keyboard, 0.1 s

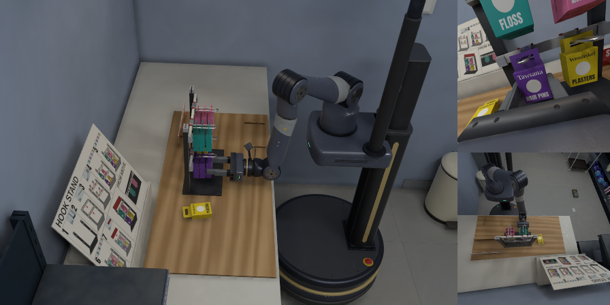R -32 1192 1320, -100 -1 2, 2 1 100, 55. Base. Camera 1277, 2 65 76, 100 -3 0

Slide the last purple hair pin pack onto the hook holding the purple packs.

> f1 z11
